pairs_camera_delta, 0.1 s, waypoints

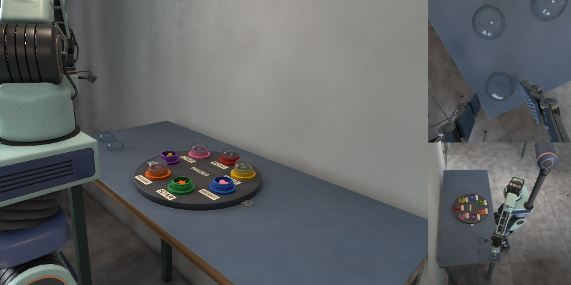R -497 -58 1172, -3 94 33, 50 30 -81, 68. Base. Camera 412, 4 -94 -33

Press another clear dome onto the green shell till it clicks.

position x=+1 y=+1 z=+0 rotation rx=+0.2 ry=+0.5 rz=+0.6 | base forward=+0 left=-1 turn_left=+0.0
